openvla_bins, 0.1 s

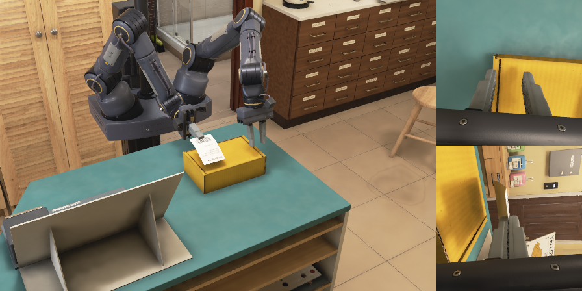R -60 -27 1637, 48 56 -68, 6 -79 -61, 0. L 129 -14 1639, 11 94 33, -88 25 -40, 31. Base. Camera 1884, 2 -84 -54

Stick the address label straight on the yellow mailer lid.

141 124 137 127 128 128 0 128 128 128 128 128 128 72 128 128 128
